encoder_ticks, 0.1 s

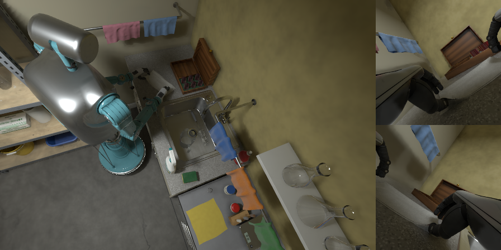R joints 2 1 -19 73 63 10 -50, 502 -97 30, 63 21 -75, 77 0 64, 25, tips 15 27 124, 21 67 125, 4 67 125. L joints 1 1 -17 74 67 9 -55, 501 107 31, 63 -20 -75, -77 0 -64, 24, tips 15 -27 124, 21 -66 125, 4 -66 125. Torso joints 525. Base. Camera -123 -641 1278, 39 16 -91, 65 -74 15
2068,2055,1833,2874,2764,2160,1474,25,15,27,124,21,67,125,4,67,125,2056,2058,1850,2895,2805,2145,1426,24,15,-27,124,21,-66,125,4,-66,125,525,0,0,2048

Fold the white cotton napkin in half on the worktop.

2035,2050,1844,2910,2760,2151,1460,25,15,27,124,21,67,125,4,67,125,2024,2048,1868,2932,2801,2131,1408,25,15,-26,124,21,-66,125,4,-67,125,525,0,0,2048
